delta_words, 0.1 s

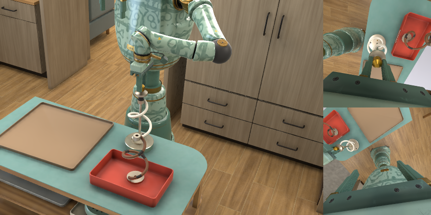R -167 590 1632, 0 100 0, -75 0 66, 110. L -32 815 1408, 0 100 0, -40 0 -92, 25. Base. Camera 1108, 3 54 84, 100 -6 0

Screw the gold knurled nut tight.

R right 0 L up 1 away 1 ccw 1 open 12
